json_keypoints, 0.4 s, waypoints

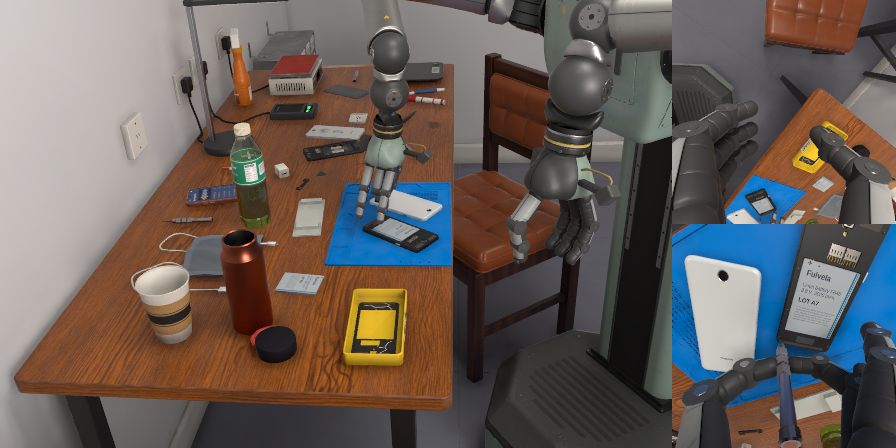R 448 -234 58, 5 -7 -100, 78 63 0, 5, tips 0 -13 129, 23 81 144, 0 10 131, -23 81 144. L 472 291 216, 18 0 -98, 98 -2 18, 52, tips 0 36 145, 23 -34 146, 0 -34 146, -23 -34 146. Base. Camera 1056 971 770, -33 -80 -49, -90 42 -8
{"right": {"points": [441.5, -225.5, 177.6, 438.2, -241.4, 58.1, 457.8, -225.6, 58.1], "thumb": [0.0, -13.1, 128.9], "index": [23.0, 81.0, 144.3], "middle": [0.0, 9.7, 130.6], "ring": [-23.0, 81.0, 144.3]}, "left": {"points": [450.2, 290.7, 333.8, 507.7, 290.8, 222.4, 436.4, 291.9, 209.2], "thumb": [0.0, 35.9, 145.2], "index": [23.0, -34.2, 146.4], "middle": [0.0, -34.3, 146.5], "ring": [-23.0, -34.5, 146.2]}, "base": [0.0, 0.0, 0.000]}

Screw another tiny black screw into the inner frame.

{"right": {"points": [449.9, -227.0, 176.1, 438.8, -236.6, 56.5, 458.8, -238.1, 56.5], "thumb": [0.0, 8.1, 113.8], "index": [23.0, 81.5, 143.9], "middle": [0.0, -23.2, 97.8], "ring": [-23.0, 81.5, 143.9]}, "left": {"points": [450.3, 290.9, 334.1, 507.7, 290.9, 222.7, 436.6, 292.0, 209.5], "thumb": [0.0, 36.0, 145.1], "index": [23.0, -34.3, 146.3], "middle": [0.0, -34.0, 146.6], "ring": [-23.0, -34.3, 146.7]}, "base": [0.1, 0.0, 0.000]}
